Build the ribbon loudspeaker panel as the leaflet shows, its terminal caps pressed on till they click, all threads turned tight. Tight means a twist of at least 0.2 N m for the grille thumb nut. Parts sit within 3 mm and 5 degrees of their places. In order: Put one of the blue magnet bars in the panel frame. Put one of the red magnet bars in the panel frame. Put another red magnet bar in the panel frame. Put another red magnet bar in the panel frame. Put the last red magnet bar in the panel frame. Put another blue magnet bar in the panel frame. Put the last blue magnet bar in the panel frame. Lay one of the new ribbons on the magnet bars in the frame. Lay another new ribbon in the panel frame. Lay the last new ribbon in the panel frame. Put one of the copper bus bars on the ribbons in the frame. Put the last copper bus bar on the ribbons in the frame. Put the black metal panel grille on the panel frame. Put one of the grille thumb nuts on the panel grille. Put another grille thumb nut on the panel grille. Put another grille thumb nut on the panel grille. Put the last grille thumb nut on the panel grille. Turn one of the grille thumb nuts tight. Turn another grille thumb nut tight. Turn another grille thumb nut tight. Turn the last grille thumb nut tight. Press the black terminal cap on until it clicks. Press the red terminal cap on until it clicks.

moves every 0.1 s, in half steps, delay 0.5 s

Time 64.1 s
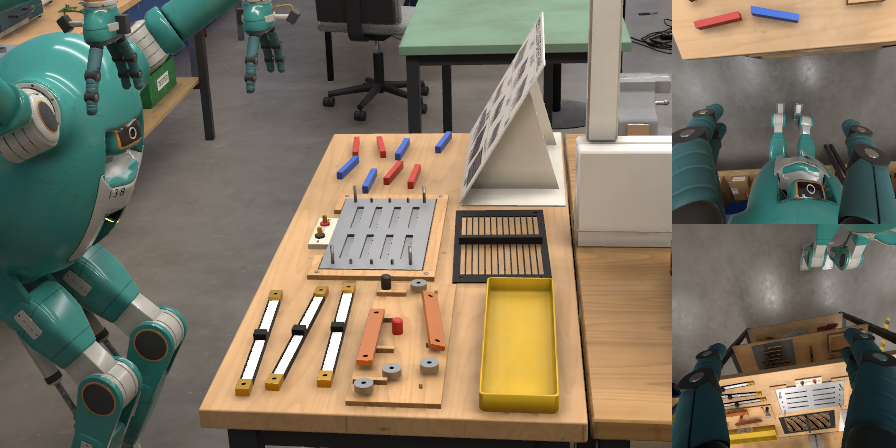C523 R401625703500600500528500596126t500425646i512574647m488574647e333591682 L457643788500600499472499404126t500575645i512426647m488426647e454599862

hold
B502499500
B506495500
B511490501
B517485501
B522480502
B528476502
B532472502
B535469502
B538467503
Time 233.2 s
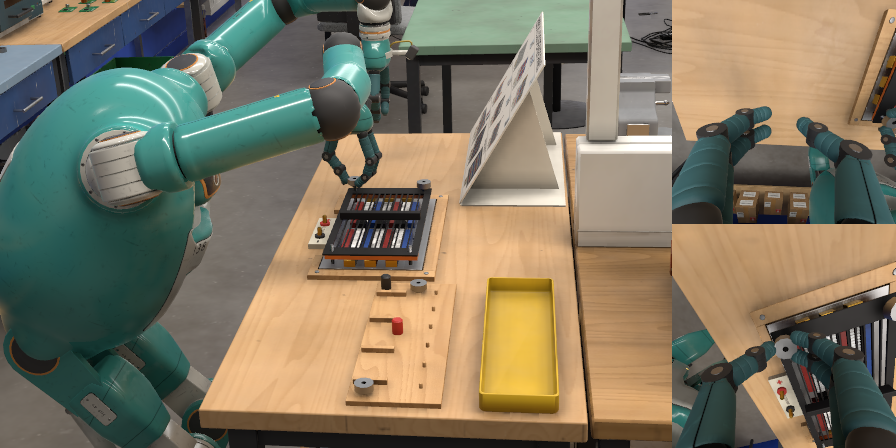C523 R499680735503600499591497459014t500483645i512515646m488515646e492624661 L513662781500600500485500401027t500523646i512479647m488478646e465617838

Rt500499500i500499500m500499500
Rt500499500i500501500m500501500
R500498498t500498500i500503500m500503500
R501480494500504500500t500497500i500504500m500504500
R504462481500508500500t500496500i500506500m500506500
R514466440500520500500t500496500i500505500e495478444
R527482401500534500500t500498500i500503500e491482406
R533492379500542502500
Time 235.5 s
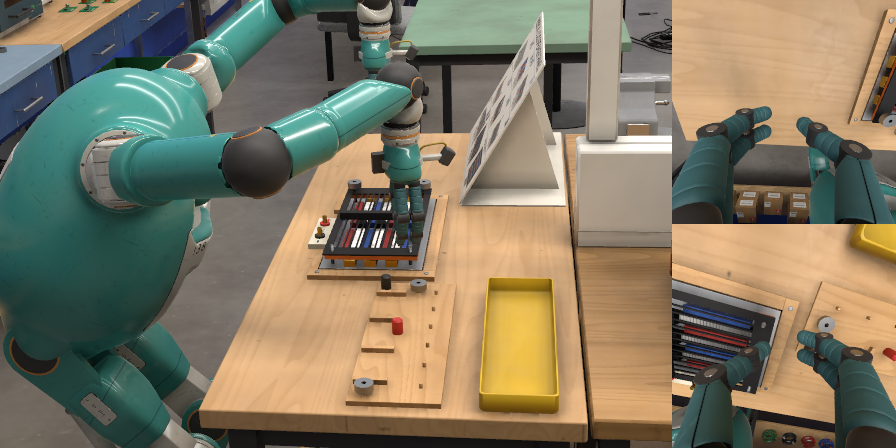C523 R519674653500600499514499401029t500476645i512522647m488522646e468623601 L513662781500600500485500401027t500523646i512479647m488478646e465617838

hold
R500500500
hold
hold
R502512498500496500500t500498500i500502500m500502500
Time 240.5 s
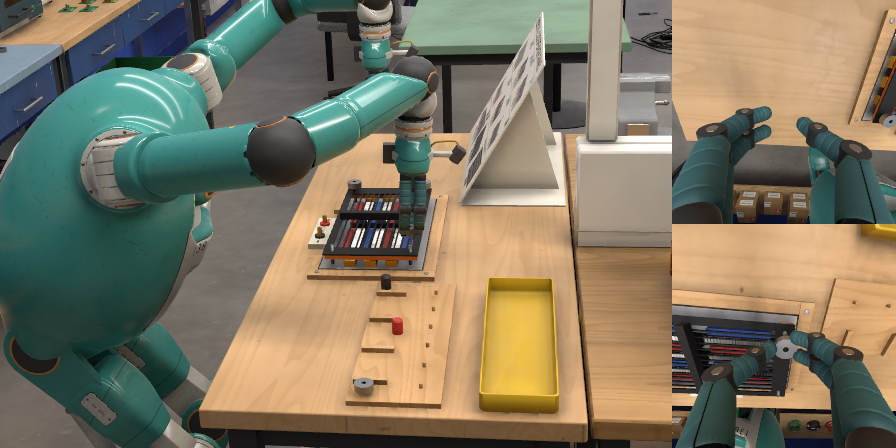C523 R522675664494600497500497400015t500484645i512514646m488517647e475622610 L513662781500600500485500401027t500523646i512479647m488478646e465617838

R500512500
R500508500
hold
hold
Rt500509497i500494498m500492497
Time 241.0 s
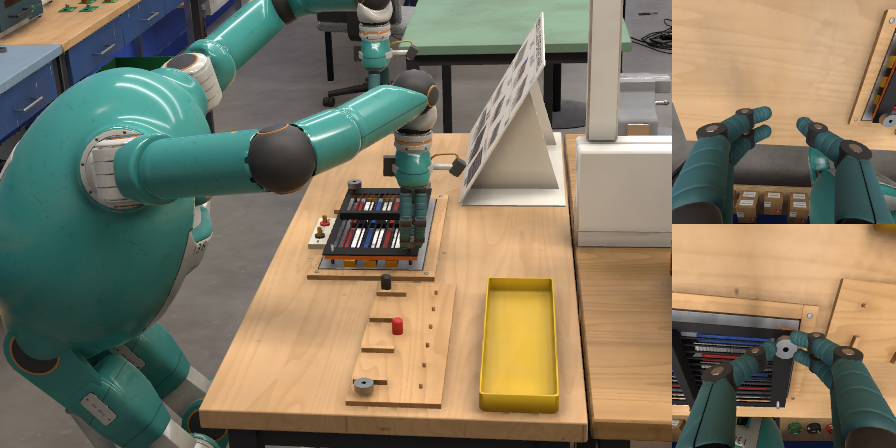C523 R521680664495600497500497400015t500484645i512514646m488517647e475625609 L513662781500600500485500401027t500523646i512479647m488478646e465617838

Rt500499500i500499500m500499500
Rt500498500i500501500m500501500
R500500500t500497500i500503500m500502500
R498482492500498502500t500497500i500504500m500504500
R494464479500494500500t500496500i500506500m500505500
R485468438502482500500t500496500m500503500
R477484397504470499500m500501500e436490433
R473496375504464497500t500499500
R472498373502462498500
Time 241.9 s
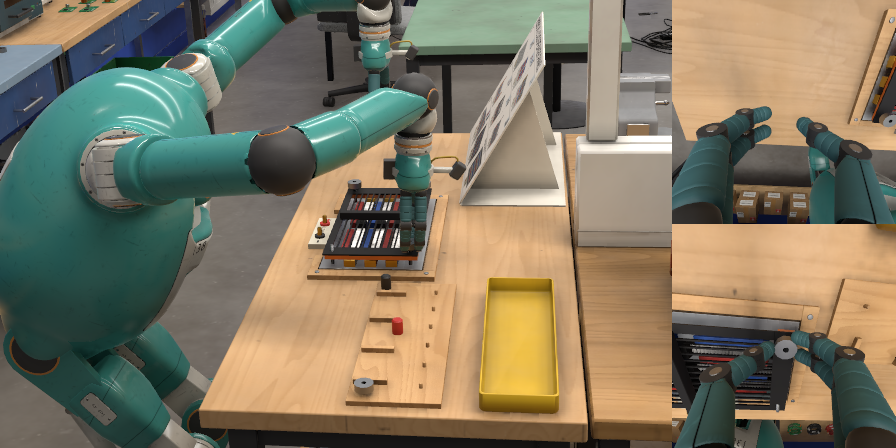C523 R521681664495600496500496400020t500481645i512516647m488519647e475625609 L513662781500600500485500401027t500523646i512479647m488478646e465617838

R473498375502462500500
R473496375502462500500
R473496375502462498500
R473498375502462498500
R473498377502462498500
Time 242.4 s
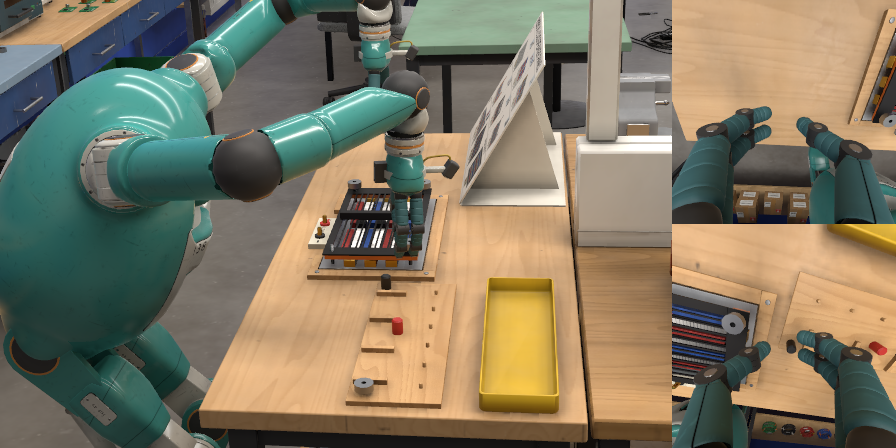C523 R517675644496600497519498402029t500476645i512522647m488523647e462623596 L513662781500600500485500401027t500523646i512479647m488478646e465617838

R473498377502462498500
R473498375500462498500
R473498377499462496500
R474500381499464496500
R476506393500468498500
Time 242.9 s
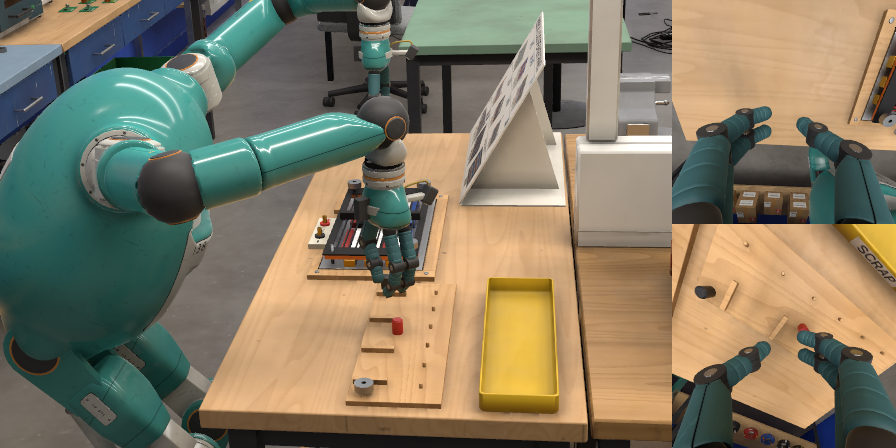C523 R509674610498600498552500415029t500476645i512522647m488523647e440624584 L513662781500600500485500401027t500523646i512479647m488478646e465617838

R486520431500478498500
R494530471
R501522494
hold
R500500502
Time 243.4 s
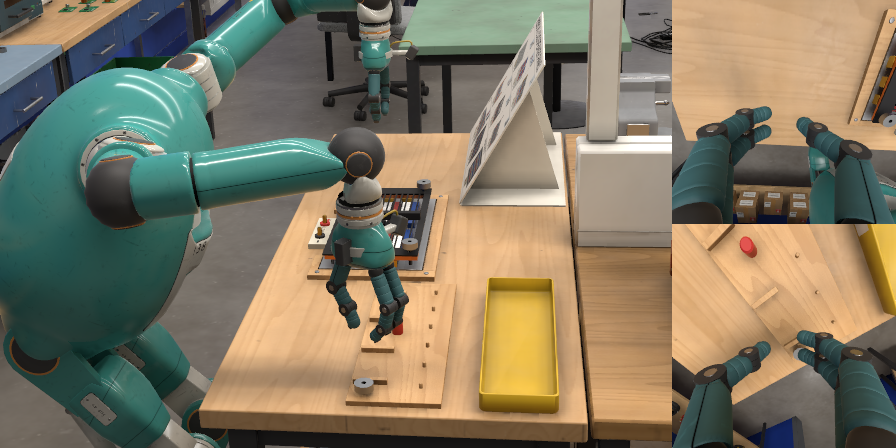C523 R501674576501600499578499437029t500476645i512522647m488523647e426623580 L513662781500600500485500401027t500523646i512479647m488478646e465617838

hold
hold
hold
R500512500500486500500t500499500i500502500m500501500
R500526500500474500500
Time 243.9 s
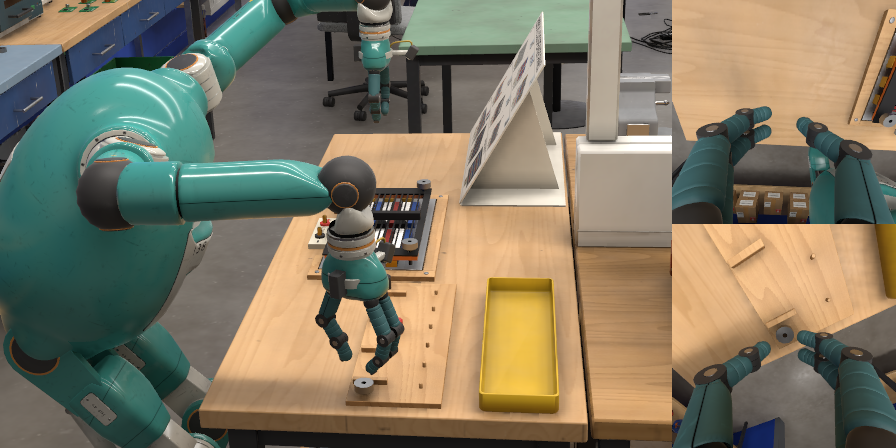C523 R499679567502600500583498445029t500476645i512522647m488523647e424623580 L513662781500600500485500401027t500523646i512479647m488478646e465617838

R500534500500478500500
R500536500500486500500t500499500
R502532500
R500524500
R500514500
hold
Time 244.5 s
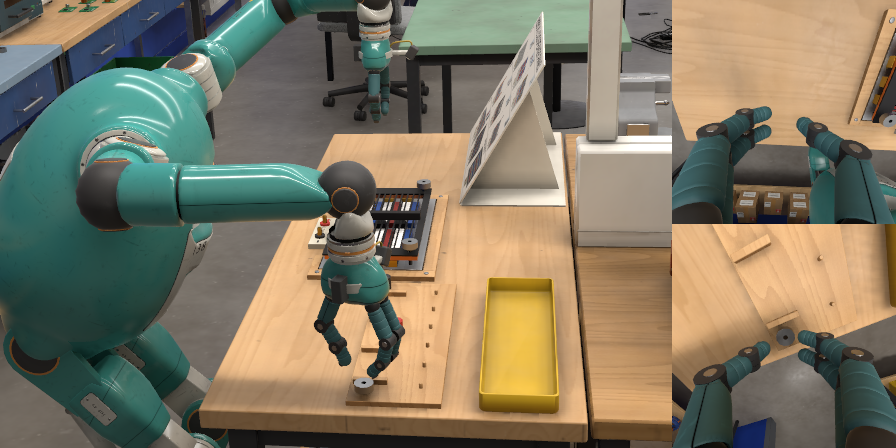C523 R499681567502600500588498453031t500476645i512524647m488524647e424623580 L513662781500600500485500401027t500523646i512479647m488478646e465617838

hold
hold
Rt500505500i500495500m500494500 L504502489500480500500t500501499i500499500m500499500
L509502476500454500500
Rt500505500i500495500m500494500 L515504462502428500500t500501500
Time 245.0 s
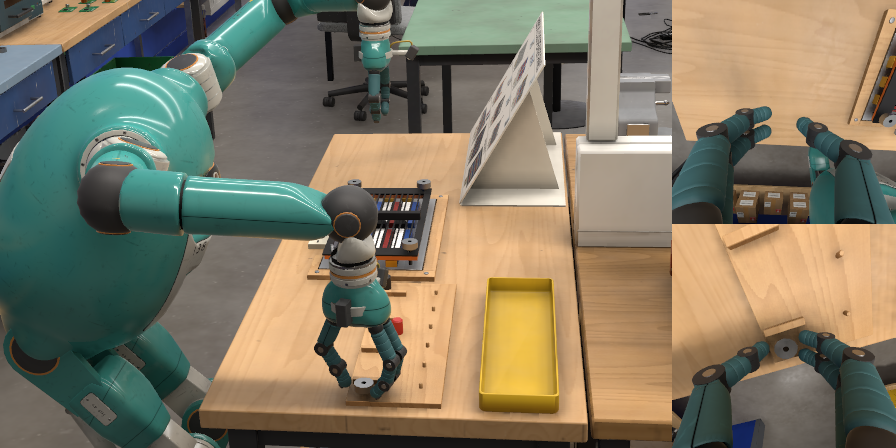C523 R499688567502600500591498459032t500475645i512524647m488524647e424624579 L513662781500600500485500401027t500523646i512479647m488478646e465617838

Rt500505500i500495500m500494500 L519506451502410498500
Rt500505500i500495500m500494500 L519508445500400498500e538488464
R500500500t500500499i500495500m500493499 L519508445500394500500e537488462
R500498500t500499500i500495500m500498499 L519506445500394500500e535486460
R500492500t500508497i500496498m500493497 L519506445502396498500
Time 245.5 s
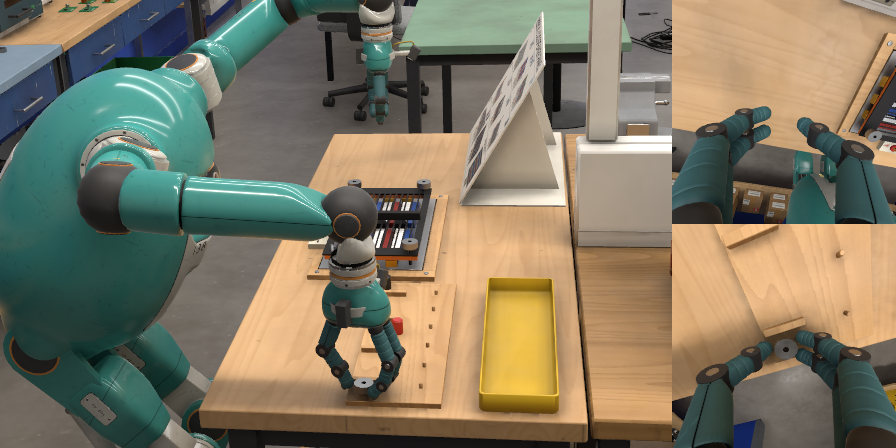C523 R499689567502600500591498459024t500479645i512520647m488519647e424624579 L514662778500600500508500400029t500523645i512478647m488478646e467617836

R500474500t500517494i500493496m500490496 L519506445502394498500
R499456506500498500500t500522491i500489495m500486495 L520508447500394500500
R497444533500488500500i500488495m500485494 L520506447500396498500
R493442565500478500500t500518492 L520506447500396498500e525482452
R488458594498470500500i500487495m500484494 L519506445500396498500
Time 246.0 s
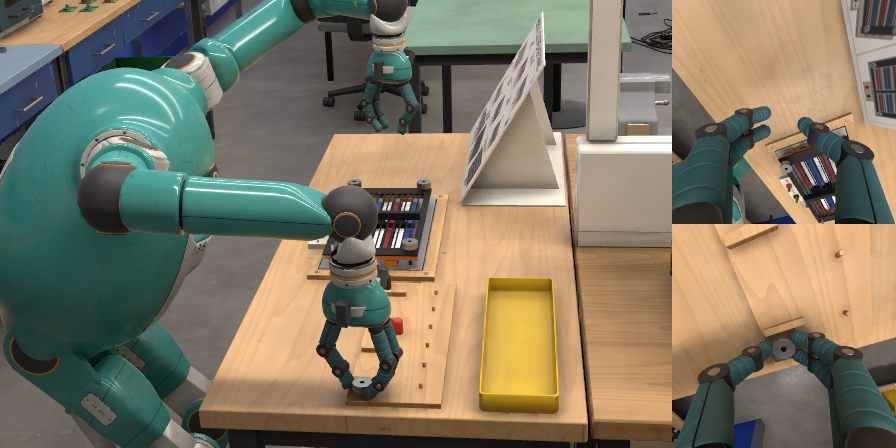C523 R499688567502600500591498459019t500479646i512515647m488516647e424624579 L519664763500600500586500448029t500524646i512478647m488477646e477615827

R486478613500464502500 L519506445500394500500
R485488619500460502500 L519508445500394500500
R486490621500460502500 L522508447500396498500
R486490621502460502500 L520508449500400498500e516486448
R486490621502460502500 L517508452500406498500
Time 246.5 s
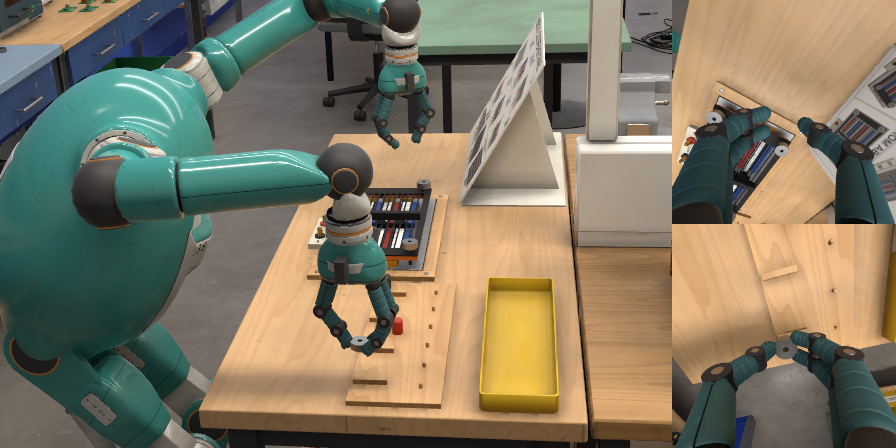C523 R498676577502600500595498469015t500484645i512515646m488516647e422622580 L524666748500600500591500542029t500524646i512478647m488477646e486612814

R486490621502460500500 L513510463500428498500
R486490621500460500500e556498513 L508512478500456500500
R486490621500460500500e567498519 L504508491500480500500
R488488621502460502500 L502502498
R488490621502460502500
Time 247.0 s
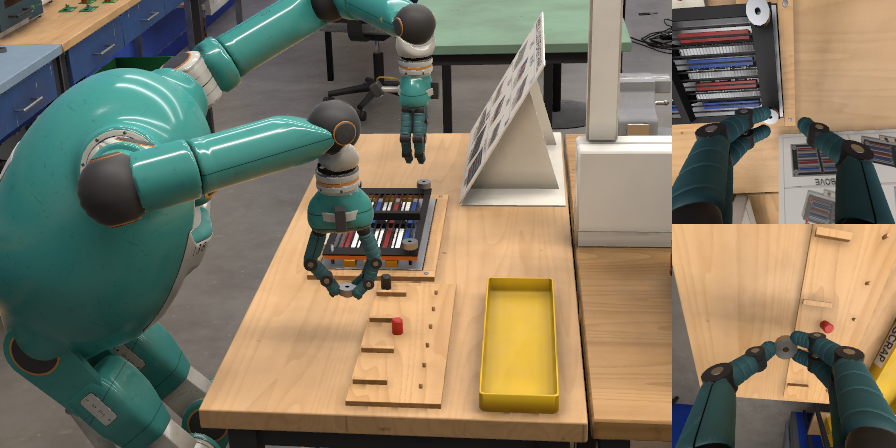C523 R495672609501600500600499506015t500484645i512515646m488516647e424622580 L529668733500600500518500598029t500524646i512478647m488477646e491609800

R487488619500462500500 L500500500500500500500
R486490613500462500500e588496552
R488494600502466500500
R493508567502478500500
R498520531502490502500
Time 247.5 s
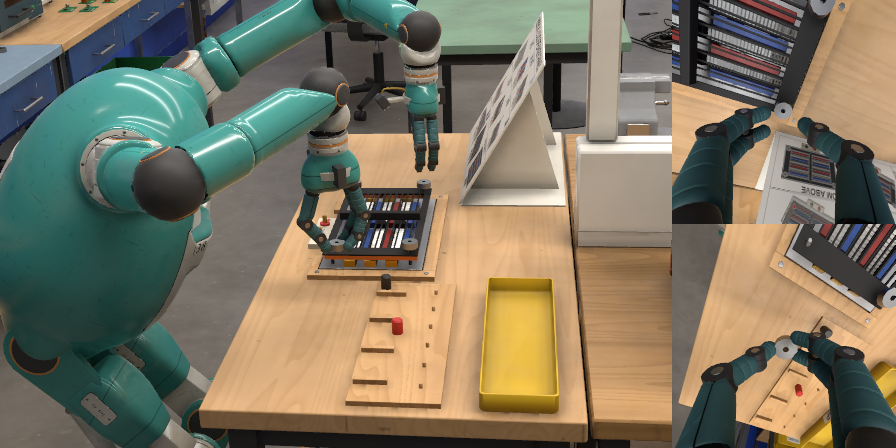C523 R492669643501600501590499543015t500484645i512515646m488516647e441623584 L531670729500600500489500599029t500524646i512478647m488477646e493608794

R500516508
hold
hold
R500500500
hold
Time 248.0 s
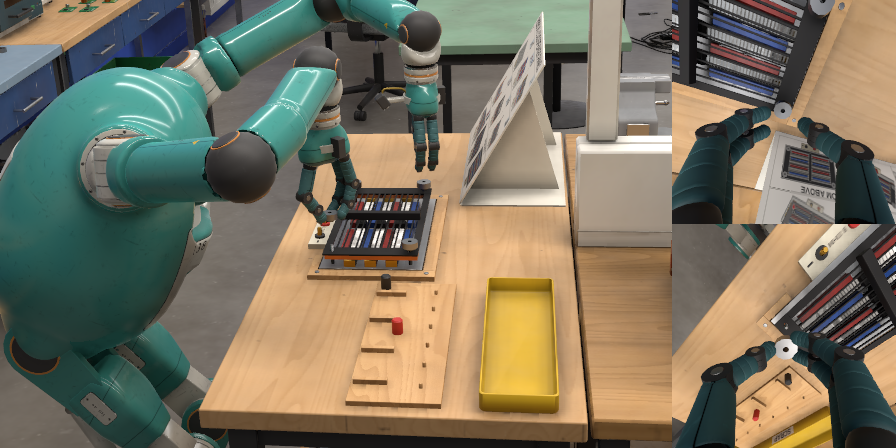C523 R489669667502600501575498566015t500484645i512515646m488516647e463623597 L531670729500600500489500599029t500524646i512478647m488477646e493608794

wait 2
R500512500500498498500
R500524500502498498500
R500530500502500498500
R500532500
R500528500
R498520500
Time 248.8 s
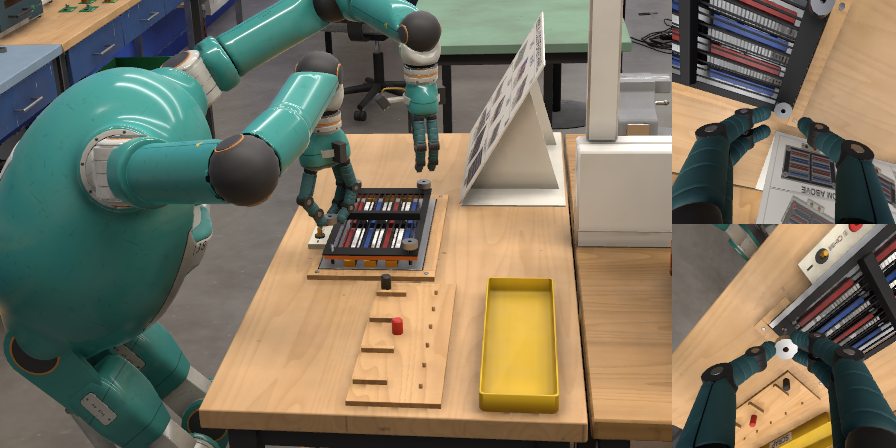C523 R489670668501600502575498566015t500484645i512515646m488516647e464624597 L531670729500600500489500599029t500524646i512478647m488477646e493608794

R500512500
R500510500
R500512500
R500512500
R500508500
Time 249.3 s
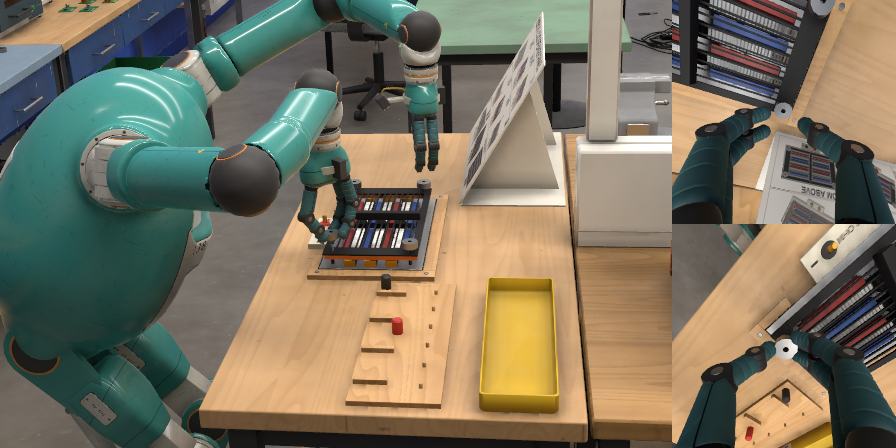C523 R489678668502600502574497567015t500484645i512515646m488516647e464627596 L531670729500600500489500599029t500524646i512478647m488477646e493608794

hold
hold
L502512498
L502526498
L502534498
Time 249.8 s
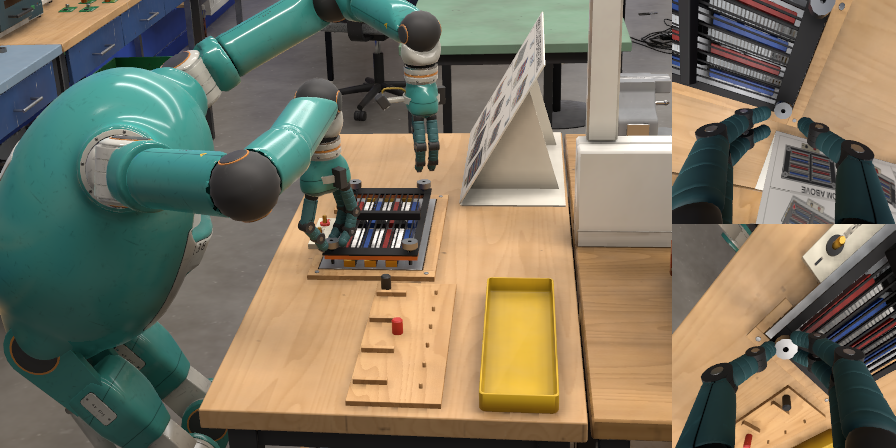C523 R489681668502600502574497567015t500484645i512515646m488516647e464629596 L531670729500600500489500599029t500524646i512478647m488477646e493608794

L502536500
L502530500
L500522500
L500512500
hold
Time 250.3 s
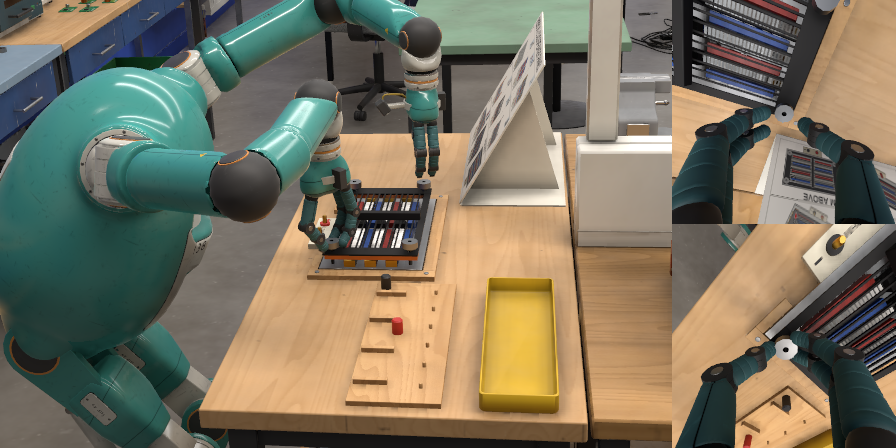C523 R489681668503600502574496567015t500484645i512515646m488516647e464629596 L531674728499600500489500599029t500524646i512478647m488477646e494609793

hold
hold
R500502500500504500500 L500502500500502500500t500495500i500505500m500505500
R500502500500506500500 L500504500500506500500
R500504500500506500500 L500504500500508500500t500494500i500505500
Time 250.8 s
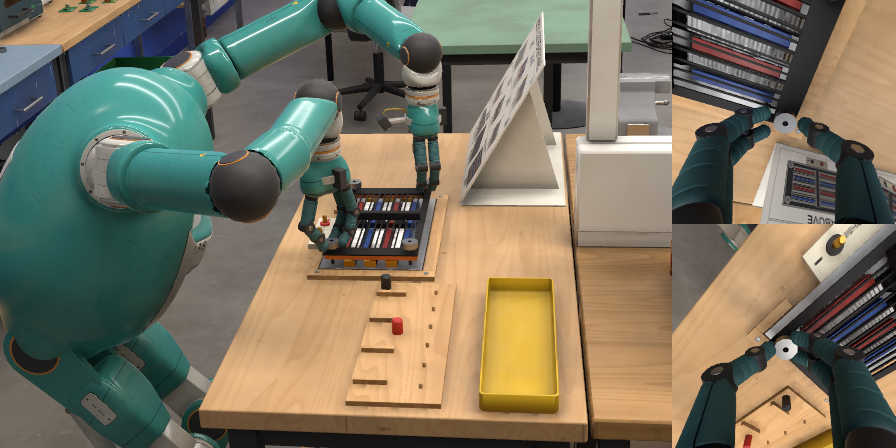C523 R489681668503600502574496567015t500484645i512515646m488516647e464629596 L531680728500600500489500599029t500524646i512478647m488477646e495612793

R500504500500508502500e498494498 L502502498500508500500t500500499i500505500m500505500
R500502500500510502500 L502500498500510500500t500501499i500505500m500505500
R500502500498518500500 L502500498500518500500i500505500
R498504502498554500500 L500502500500556500500i500505500m500505500
R498504502500590500500 L500502500498596500500i500501500m500505500
R498502502500608500500e503492504 L500502502498612502500i500500499m500505500
R498502502500612500500 L500500502500616500500t500496499i500505498m500501499
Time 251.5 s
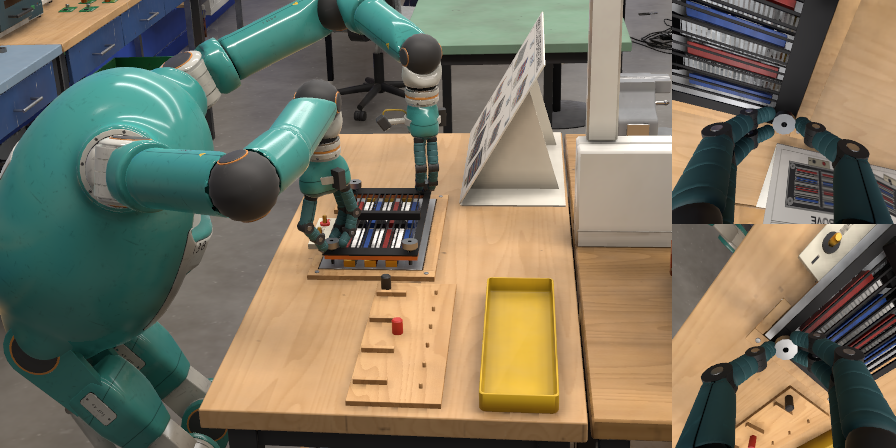C523 R489681668503600502578496563015t500484645i512515646m488516647e463628596 L531680729500600500494500600021t500521646i512483647m488483646e495612794

R501502504500612502500e506488509 L500500500500618500500t500490497i500511496m500506497e502510502
R501504504500612502500 L500500502500616500500t500483494i500516494m500511495
R501502504500612500500 L500500502500616500500t500483493i500517493m500512494
R503502504500612500500e506490509 L502500502500618500500i500517493m500513494
R503502504500612500500 L502500502500618500500
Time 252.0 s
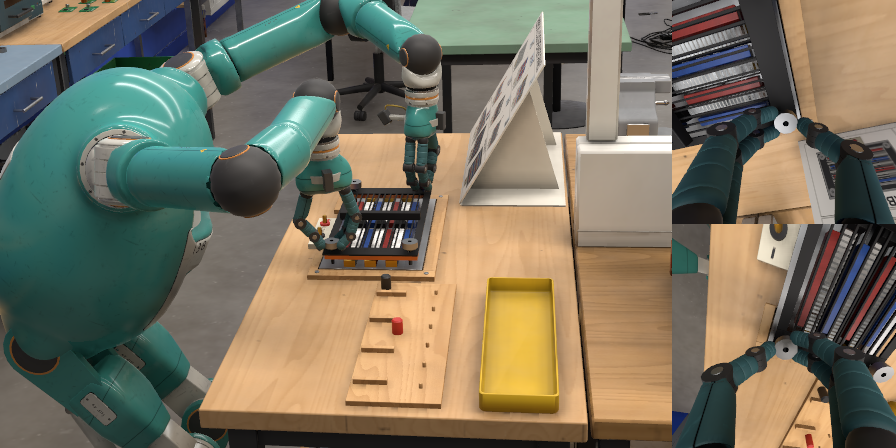C523 R489681668504600500599496510015t500484645i512515646m488516647e464627597 L531680728500600500553500585019t500522645i512485647m488489647e496615795

R503504504500612500500 L502498502500616500500t500485494i500518493
R502502502500610502500e501490506 L504498499500616500500
R504502501500610502500 L504500499500616500500
R504502501500612500500 L504498499500618500500e500506502
R504502501500612500500 L506498499498618500500
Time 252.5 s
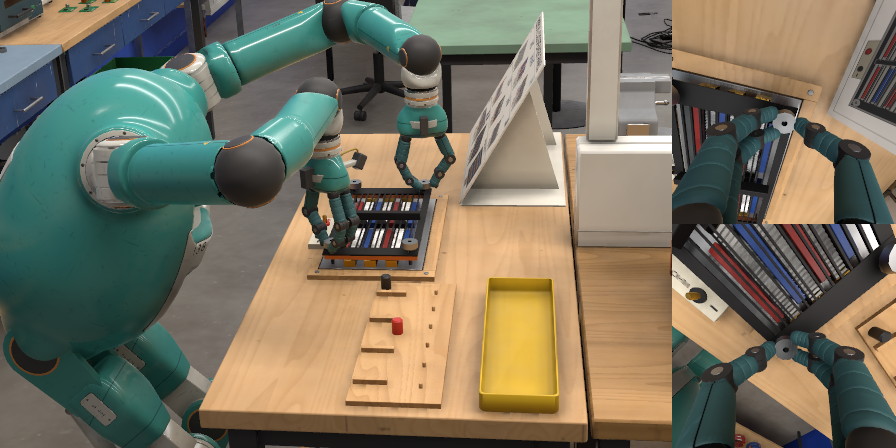C523 R489681669502600498559497419014t500484645i512515646m488516647e465624599 L531680728500600500600500492014t500519644i512486647m488490646e497619795

R504502499500612500500 L505500497498618500500
R504502499500612500500e494488499 L504500497498618500500
R502502500500610500500 L503498495498616500500
R502502498500610500500t500516493 L503498495498616500500
R502502498500612500500 L503500495498618500500e502504498
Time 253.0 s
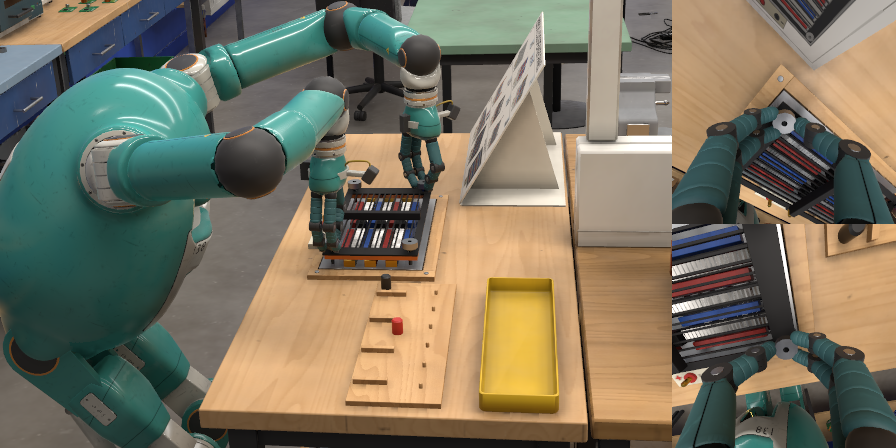C523 R490681669499600497461497408014t500484645i512515646m488516647e466622600 L530680729500600501539501408014t500519644i512486647m488490646e498623796

R502502498500612500500 L503500493498618500500
R502502498500610500500e489488496 L501498494500618500500
R500502498500610500500 L501498494500618500500
R500502498500612500500 L501498494498618502500
R500502498500612500500 L499500494498618502500
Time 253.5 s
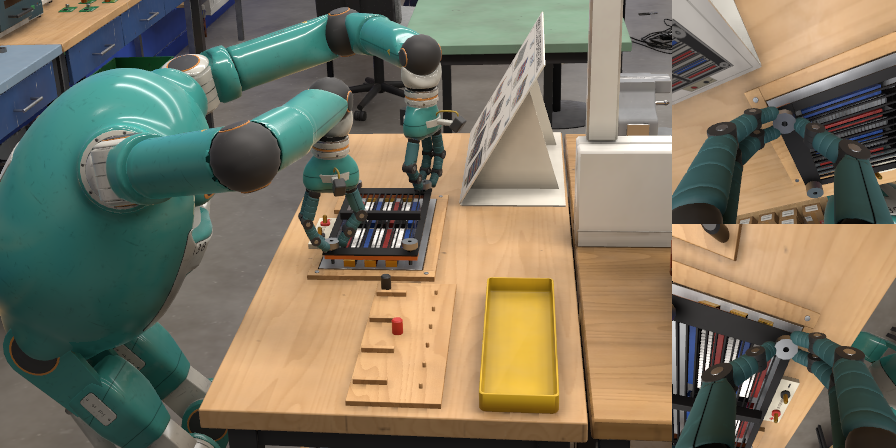C523 R490682668497600499401497487014t500484645i512515646m488516647e464620599 L531681729500600500436500423014t500519645i512486647m488490646e498626797

R498502498500612500500e491488498 L499500494498618502500m500512495e504502497
R498502498500604500500 L497498495500610502500
R498502500500564500500 L497498495500568500500
R500502500500524500500 L497500495500526500500
hold
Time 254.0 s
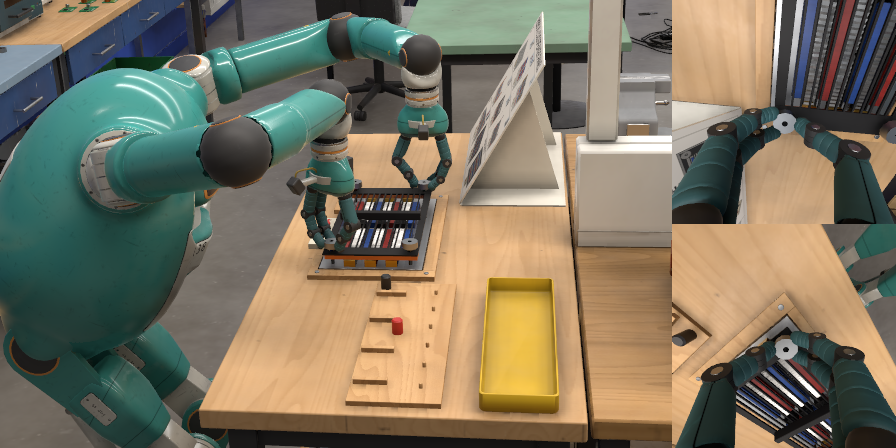C523 R490682668498600502438497578014t500484645i512515646m488515647e461617598 L531681729500600500402500521014t500519645i512487647m488490646e499629796

hold
R500502500500494500500t500513495i500490496m500488495 L495498497500496502500t500487495i500513495m500508497
R500502500500488500500t500504499i500497499m500496499 L495498497500488502500t500496499i500504499m500503499
R500500500498474500500t500499500i500501500m500501500 L495498497500474500500t500501500i500499500m500499500
R500498502498456500500t500498500i500502500m500502500 L495498497500456500500t500502500i500498500m500498500
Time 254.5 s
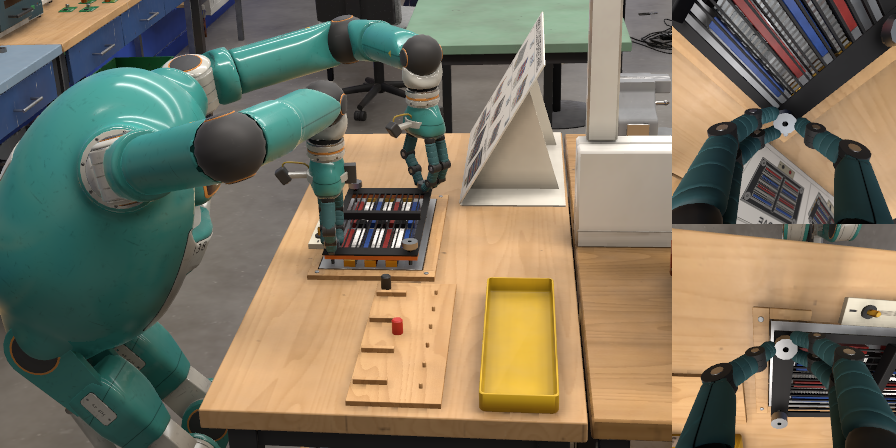C523 R490682668500600503504497600014t500484645i512515646m488515647e460616597 L531681729500600500443500582014t500520645i512487647m488490646e499630796

R500498502498424498500t500497500i500503500m500503500e507500507 L497498496500426500500t500503500i500497500m500498500
R500496502498398498500t500497500i500504500m500504500 L498498498500398498500t500504500i500496500m500497499
R500494502498386498500t500496499i500504500m500506499 L498498498500386498500t500505500i500492499m500492499
R498496502498384498500t500498500m500504500e507504505 L500498500500384500500t500503500i500494499m500491499e498486500
R500498500500384498500i500502500m500502500 L502498500500384500500t500499500m500492499
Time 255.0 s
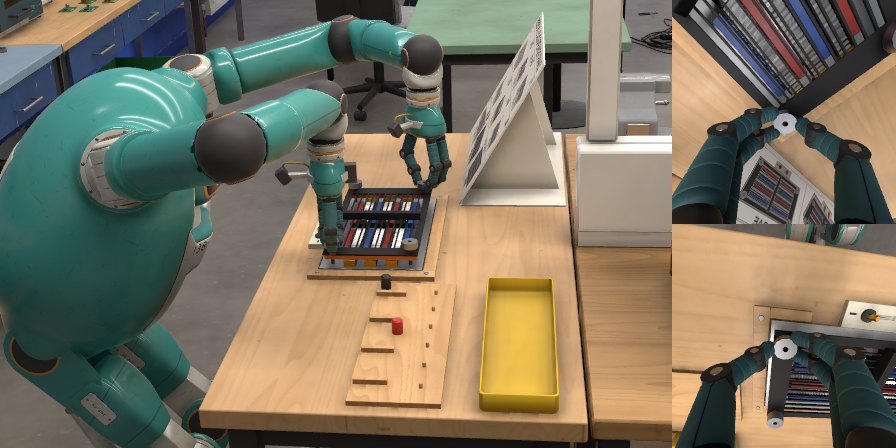C523 R490681668500600503495497600017t500482645i512516646m488516647e460616597 L531680729500600500436500577017t500521645i512486647m488488646e499629796

R500500500500384498500 L500498500500384498500t500497500m500497500
R500500500500386500500 L500500500500384498500m500501501
R500500500500384500500e502506500 L500500500500384498500
R500500500500384500500 L500500502500384498500e496484501
R500498500502386500500 L500500500500384500500
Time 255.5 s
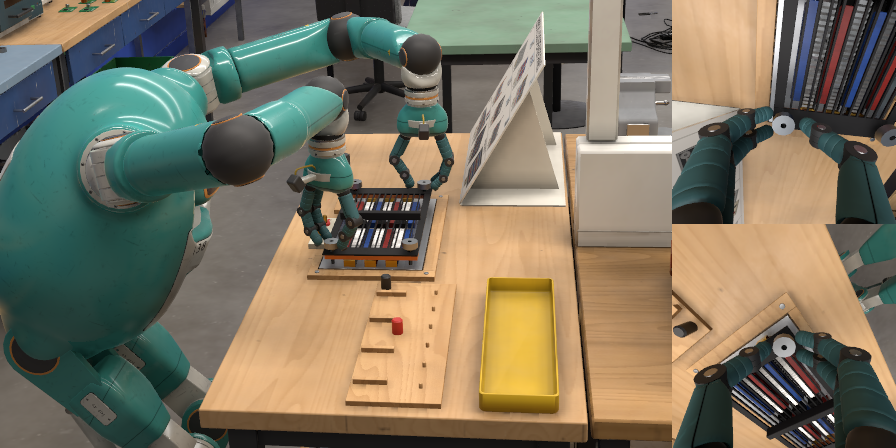C523 R490681668499600500419499558027t500477645i512521646m488522647e462617598 L531680728500600500400500498030t500526645i512479647m488480646e499627796

R498500500502384500500 L500500500500384500500
R500502500500384500500 L500502500500384500500
R500500500500384500500e502506498 L500500500500384498500
R500500500500384500500 L500500500500384498500
R500500500500386500500 L500498500500386500500e495480497
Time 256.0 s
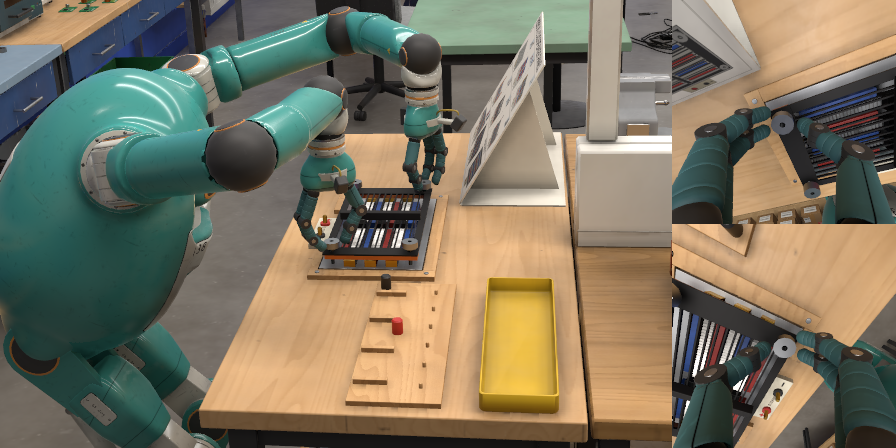C523 R490680668500600500410500456028t500477645i512522646m488522647e463619598 L531680728500600500455500411029t500524645i512478646m488478647e498625796

R500500500500384500500 L500500500500386500500
R502500500502384500500e500506498 L500500500502384500500
R500500500502384500500 L500502500500384500500
R500500500500384500500 L500498500500384498500
R500500500500384500500 L500498500500384500500
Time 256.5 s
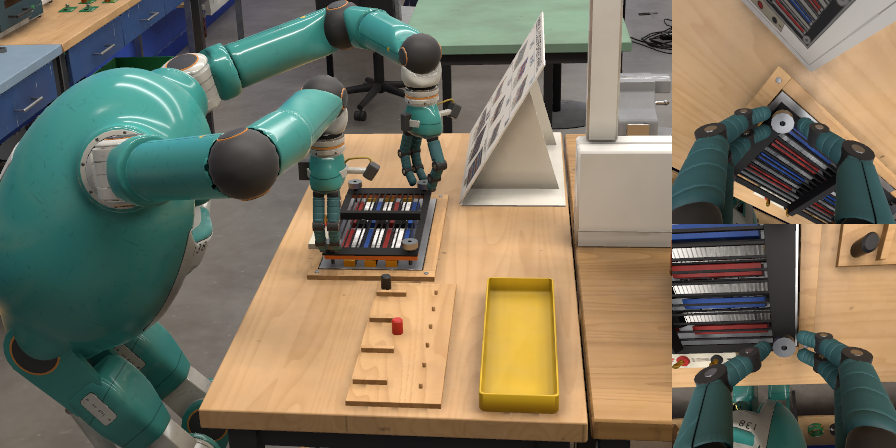C523 R490680668500600500497500400028t500477645i512522646m488522647e464622598 L531680728501600500558499419029t500523645i512478646m488478647e498622796

R500500500500384500500e502506500 L500500500500384500500
R500500500500384500500 L500500500500384500500
R500500500500386500500 L500500500500384500500e494478493
R500500500500384500500 L500500500500384500500
R500500500500384500500 L500500498502384500500
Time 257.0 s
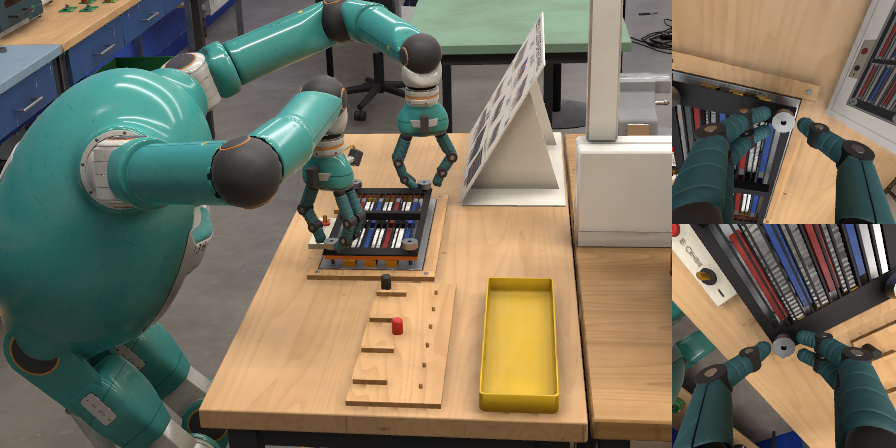C523 R490680668500600500587500450028t500477645i512522646m488522647e465625598 L531680728500600500599500512029t500523645i512478646m488478647e497618795

R500502500500392500500e502508500 L500500500502392500500
R500500500500432500500 L500500500500432498500
R500500500500476500500
R500500500 L500500502500496500500
hold
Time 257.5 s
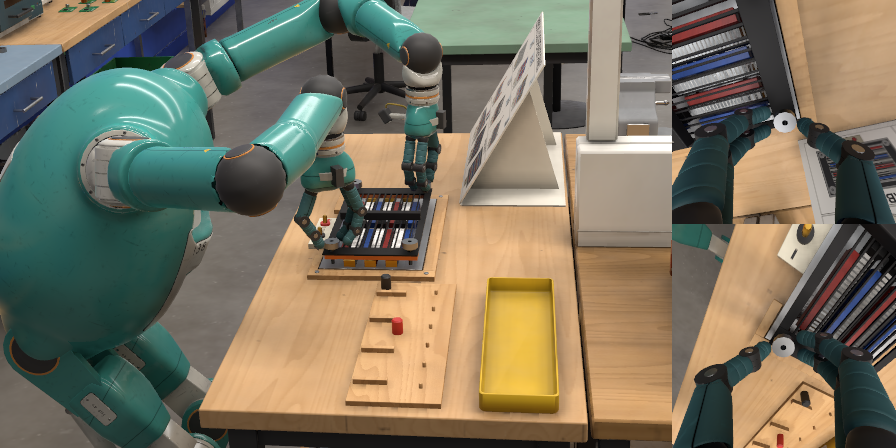C523 R490680668500600500585500553028t500477645i512522646m488522647e465628598 L531680728500600500535500594029t500523645i512477646m488478647e495614794

Rt500504500i500497500m500495500 L500500500t500497500i500504500m500504500
R500502500500504500500t500505500i500496500 L498502500500504500500t500496500m500505500
R500504500500506500500t500505500m500494500 L498504502500506500500t500496500i500504500m500505500
R500504500500506500500t500499500i500496501m500494500 L500504502500508500500t500501500i500504500m500505500
R500502502500508500500i500496501m500494500 L500502500500508500500i500504500m500505500
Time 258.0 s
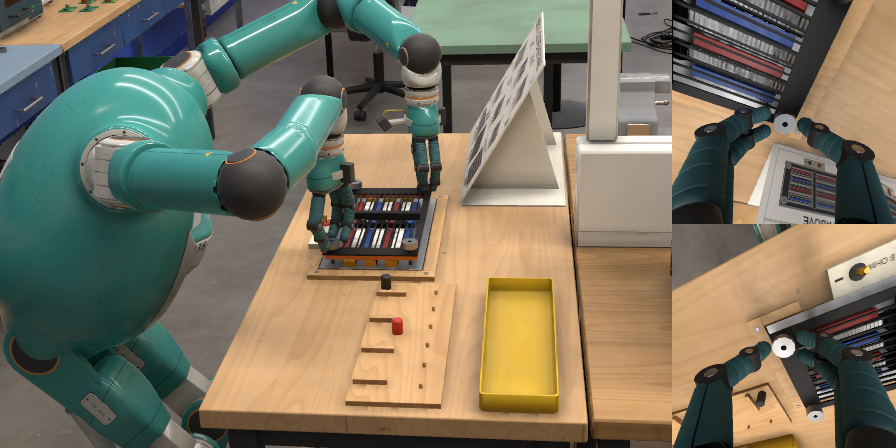C523 R490680668500600500547500588028t500477645i512522646m488522647e466629598 L531680728500600500484500599029t500523645i512477646m488478647e495611793

R500502502500510500500i500495500m500499500 L500500500500510500500i500504500m500505500
R500500500500520500500i500494500 L500500500500520500500i500505500m500501499
R498500500500556500500i500494500 L500500500500556500500i500505500m500500499
R500500500500594500500t500505498i500497498m500495498 L500502502500594502500t500494498i500504498m500506498
R500500498500614500500t500511496i500493496m500490496e494484499 L500502502500614502500t500487496i500508496m500511496
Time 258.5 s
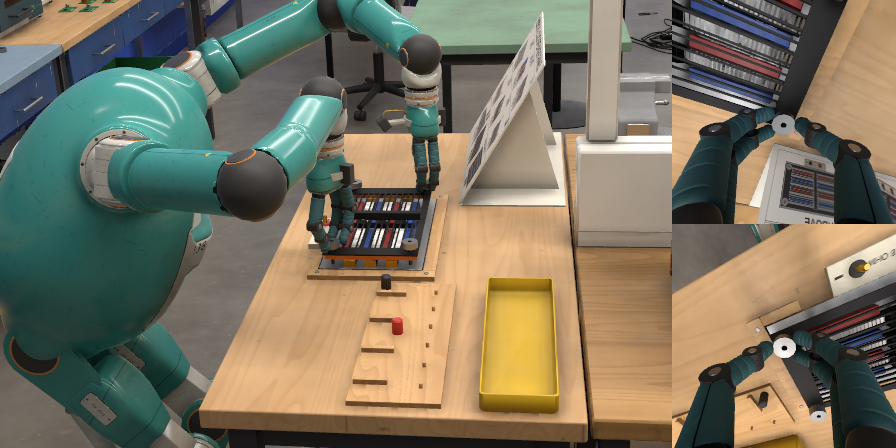C523 R490681668500600500550500586021t500480646i512518646m488517647e466629597 L531680729500600500488500599021t500520645i512482646m488483647e495612794

R500500498500618500500t500516494i500489495m500485495 L500500500500618500500t500483493i500512494m500515494
R500500498500618500500t500517493i500487494m500485494 L498500500500618500500i500513495
R500500498500618500500t500516494 L500500500500618502500t500485494m500515494e503512504
R500500498500618500500m500485494 L500500500500618502500
R500500498500618500500i500488495e496488501 L500500500500618500500
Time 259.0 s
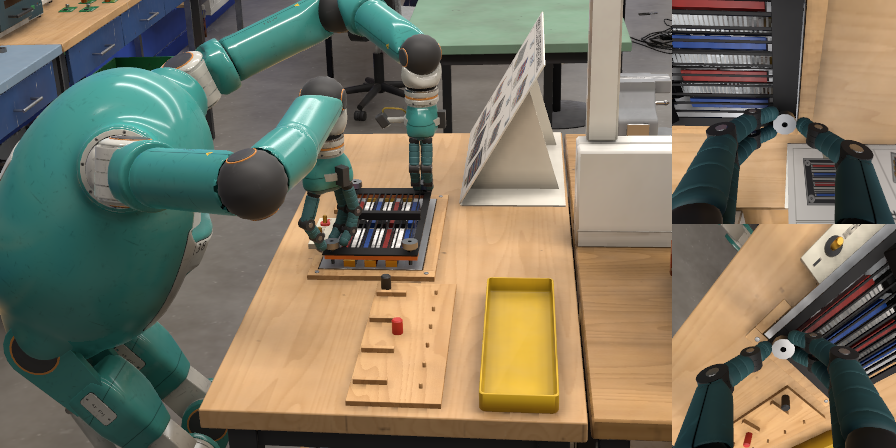C523 R489681669500600500581500558018t500479645i512512647m488516647e466629598 L531680728500600500529500596019t500521645i512486647m488485646e495614794

R498498500500618502500 L500500500500618500500m500514495
R498498500500618502500e496486503 L500500500500618500500
R498500500500618500500 L500500500500618500500e502510502
R498498500498618500500 L500500500500620500500
R498500500500618500500 L502500500500618502500
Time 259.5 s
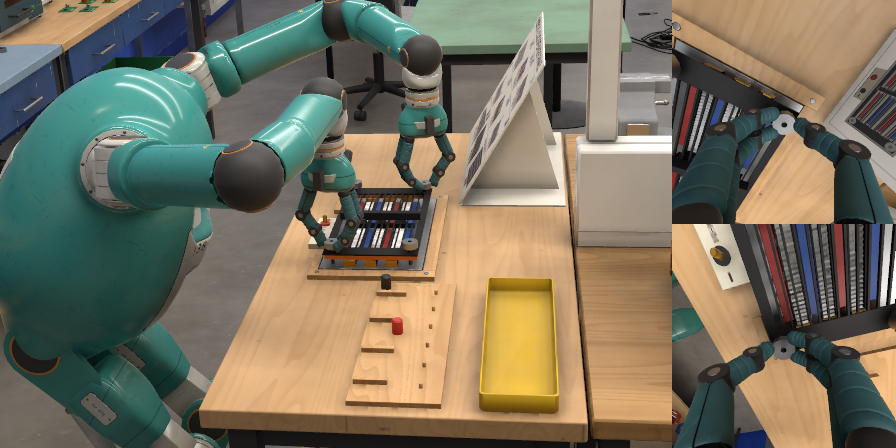C523 R490681669500600500589500454014t500481645i512511646m488514646e465626597 L531681729500600500599500517015t500519644i512487646m488487646e497618795

R498500502500618500500e496486501 L500500500500618502500
R498498502500618500500 L500500500498618500500
R498498502500618500500 L500500500498618500500e501508504
R498500502500618500500 L500500498500620500500
R498500502500616500500 L500500498500618500500
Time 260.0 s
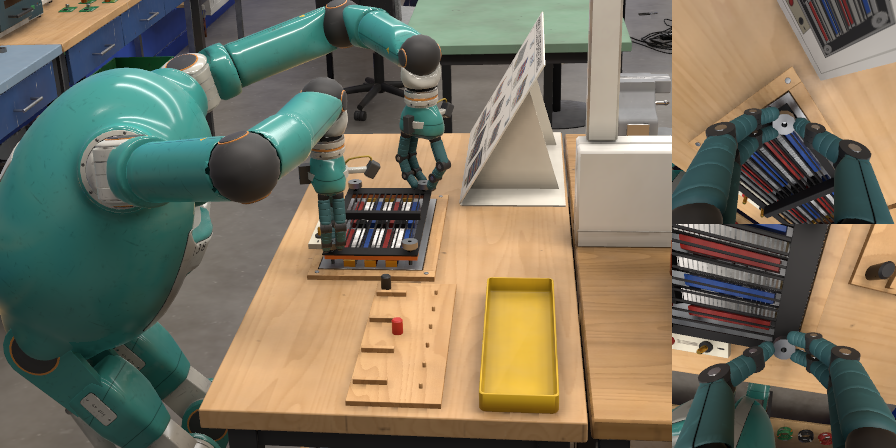C523 R490681668500600500499500400014t500481645i512512646m488514646e464623598 L531681729500600500560500420015t500519644i512487646m488487646e497622796

R499498504500618500500 L500500498500620502500
R501500504500618500500e499486504 L500500498500618502500e502506498
R501500504500618500500 L500500498498618502500
R501498504500618500500 L500500498498618502500
R501498504500618500500 L500500498500618502500
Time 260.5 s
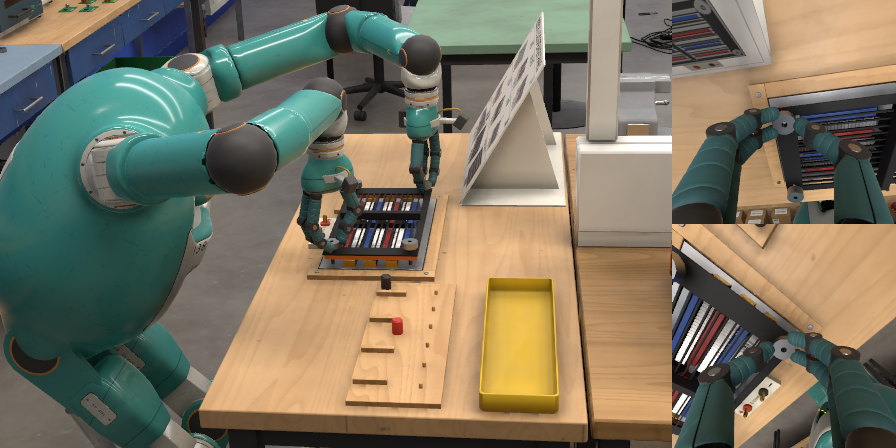C523 R490681668500600500411500455014t500481645i512512646m488514646e463620598 L531681729500600500456500410015t500519644i512487646m488487646e498625797

R502500502500618500500e496486503 L500500498500618500500
R502500502500616500500 L498500498498618502500
R502498502500610500500 L498500500498610502500e500504502
R502500502500570500500 L498500500500570502500i500511495m500515493
hold
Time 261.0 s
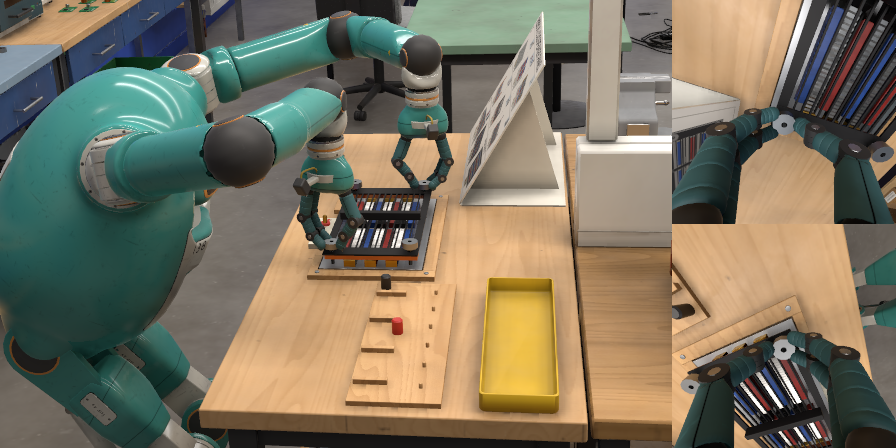C523 R489681668500600499420500560014t500481645i512512646m488514646e462618598 L531681729500600500400500499015t500519644i512487646m488487646e499628796

L500500500500504500500
R502498500500500498500
Lt500487495i500509497m500512495
Lt500490497i500507498m500510496
R502500500500498500500t500512496i500491497m500489496 Lt500492497i500505498m500508497
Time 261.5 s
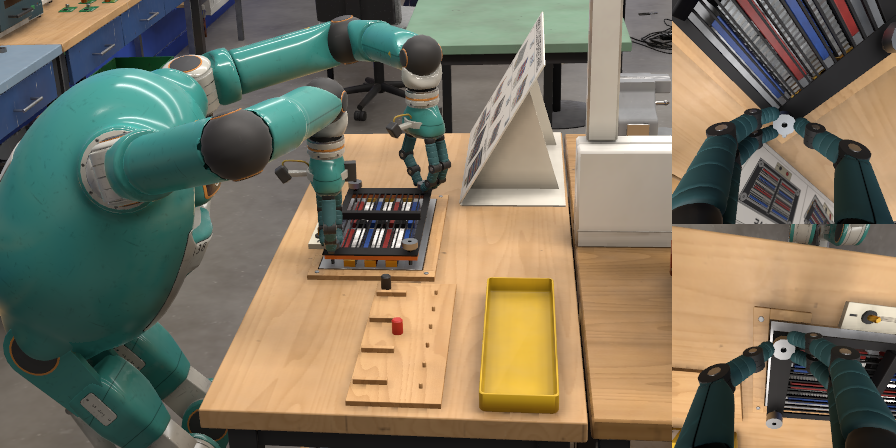C523 R489681668499600500502500600014t500481645i512511646m488514646e462615599 L531681729500600500441500581015t500519644i512487646m488487646e499630796

R502500500500496500500t500504499i500497499m500496499 L498500500500496500500t500497499i500502499m500503499
R502498500500490500500t500499500i500501500m500501500 L498500500500490500500t500501500i500500499m500499500
R502498500500474500500t500498500i500502500m500502500 L500500500500476500500t500502500i500498500m500499500
R502498500500454500500t500497500i500503500m500503500e500498500 L500498500500456500500t500503500i500497500m500498500
R500498502500424500500t500496500i500503500m500504500 L500498500500426500500t500503500i500497500
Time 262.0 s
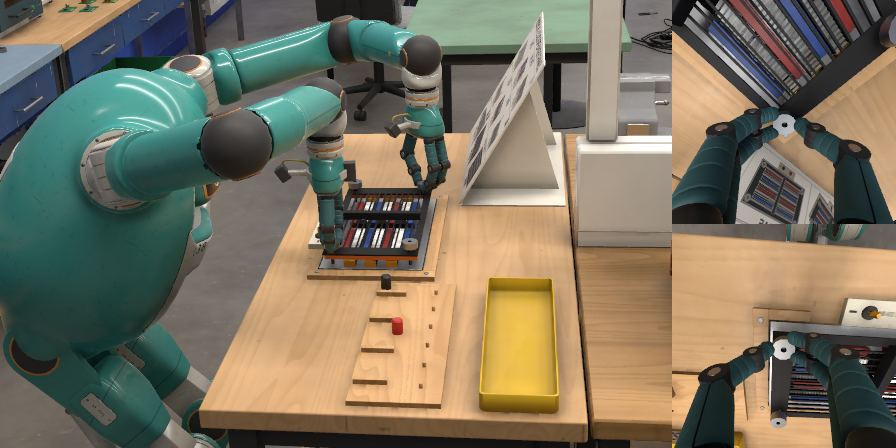C523 R489681668500600500504500600014t500481645i512512646m488514646e462615599 L531681729500600500443500582015t500519645i512487646m488487646e499630796

R500498502502398500500t500498499i500502499 L500498500500400500500t500502500m500498500
R500500500502386500500t500501499i500503499m500503499 L500498500500386500500t500499500
R500498498500384500500t500501500i500505500m500504500e502506498 L500498500502384500500t500497500e498486498
R500498500500384500500m500503500 L500500500502384498500m500501499
R500500500500384500500 L500500500500384498500t500499500i500497500m500496499
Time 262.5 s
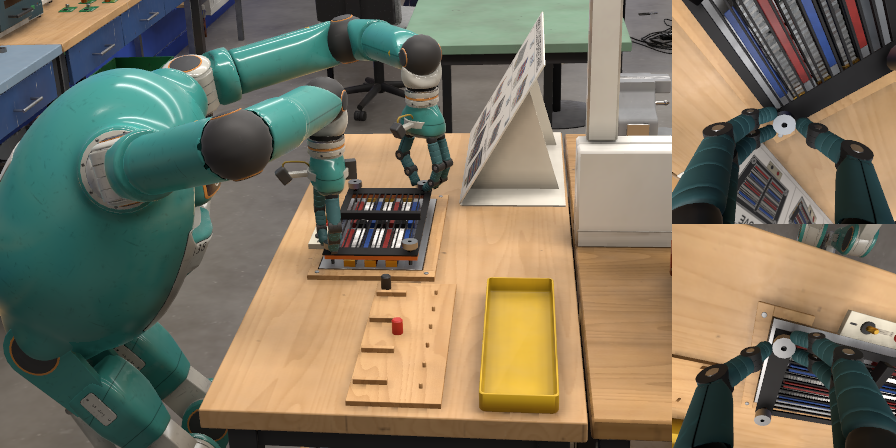C523 R490681668500600500478500597021t500478645i512516647m488517647e462615599 L531680729500600500424500565021t500522645i512484646m488484647e499629796

R500502500500384500500i500502500e502506500 L500500500500384498500t500501500i500496500m500496500
R500500500500384500500 L500498500500384500500e496486501
R500498500502384500500 L500500500500384500500
R500500500502384500500t500499500 L500500500500384498500m500499500
R500502500500384500500 L500502500500384498500t500501500m500499500
